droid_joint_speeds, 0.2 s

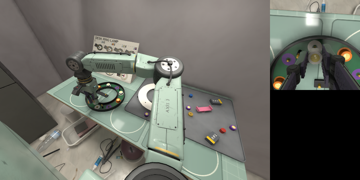R joints -9 107 -87 102 107 -89 108, 465 435 69, 0 0 -100, -5 100 0, 24. Torso joints 585. Base. Head 28 43. Camera 229 39 520, 64 35 -68, 47 -88 0

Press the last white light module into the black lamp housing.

[0.01, -0.13, -0.11, 0.08, -0.15, 0.10, 0.04, 0.88, 0.000, 0.000, 0.000, 0.00, 0.00, 0.00]
